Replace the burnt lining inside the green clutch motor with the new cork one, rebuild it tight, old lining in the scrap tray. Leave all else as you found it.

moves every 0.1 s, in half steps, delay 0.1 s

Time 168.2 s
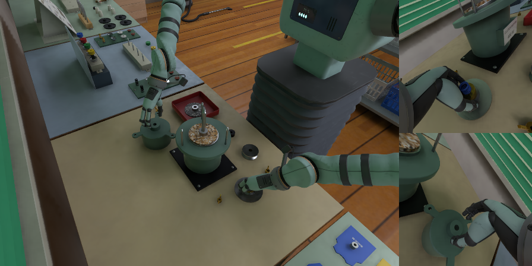C546 R464645406500600500447500416052t513507604i520572606m505572605e490565489 L543667352493595532598501521025t512487605i513434605m506463562e626584320

Li500505500
Lt501500500
Lt500499500i500501500
Lt501488498i501510498m500500499
Lt502476495i503520495m500500497
Lt503469491i504528491
Lm500500497
Lt503470491i503529490m500500497
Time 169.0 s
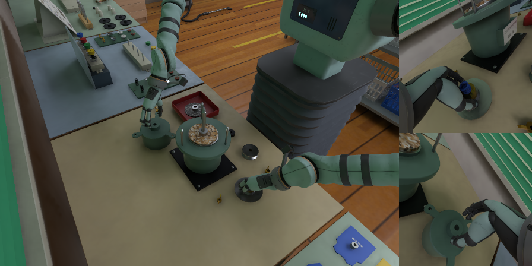C546 R464645406500600500447500416052t513507604i520572606m505572605e490565489 L543667352493595532598501521021t513484604i514437605m506463560e626584320

hold
Lm500500497
hold
L501484502
L501464502500500500500t504470490m500500498
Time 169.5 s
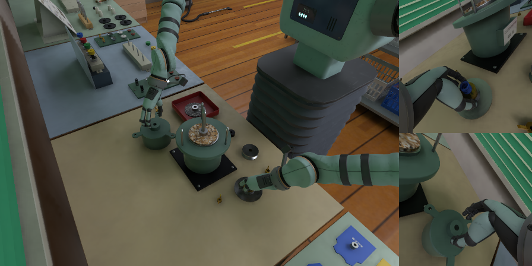C546 R464645406500600500447500416052t513507604i520572606m505572605e490565489 L543666352493595532598500521021t512484605i517438605m506463556e626584320

L499438502
L499410502
L496394507t507470490i500529489m500499498
L491392511
L484390515e485432484
